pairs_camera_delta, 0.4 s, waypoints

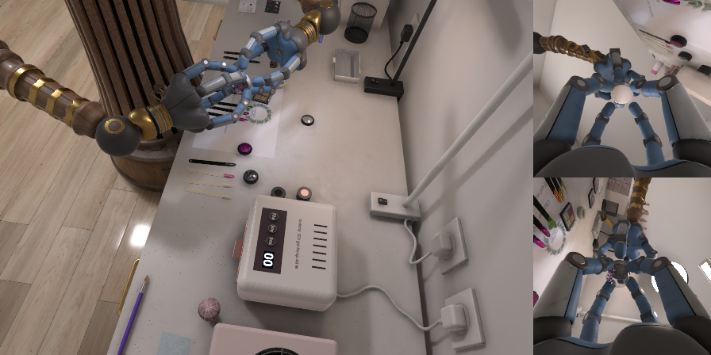R -67 -217 772, 79 -48 37, 36 -12 -93, 36, tips 0 -33 178, 25 0 178, 0 22 177, -31 0 179. L -41 -235 789, -69 64 -34, 21 62 75, 47, tips 0 33 179, 33 0 178, 0 -33 178, -33 0 179. Camera 1442, 7 -54 -84

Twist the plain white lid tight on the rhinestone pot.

R: position x=+0 y=+0 z=+0 grip=-14 thumb thumb_x=+0 thumb_y=+3 thumb_z=-1 index index_x=-4 index_y=+0 index_z=-2 middle middle_x=+0 middle_y=-1 middle_z=-1 ring ring_x=+5 ring_y=+0 ring_z=-2 | L: position x=+0 y=+0 z=+0 grip=-4 thumb thumb_x=+0 thumb_y=-4 thumb_z=+0 index index_x=-4 index_y=+0 index_z=+0 middle middle_x=+0 middle_y=+4 middle_z=+0 ring ring_x=+4 ring_y=+0 ring_z=+0
